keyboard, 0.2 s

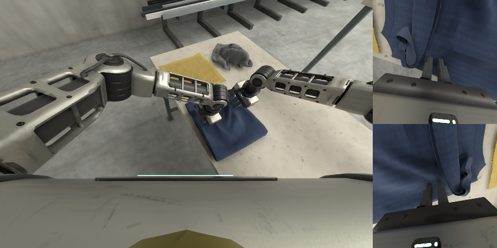R 243 508 382, -10 98 18, -45 -20 87, 13. L 79 509 298, -9 98 19, 45 21 -87, 13. Base. Head 0 62. Camera 1337, 0 88 47, 100 0 0

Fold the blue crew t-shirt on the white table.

R> a8 f1 w17 k1 L> a8 f1 w16 k1 l1
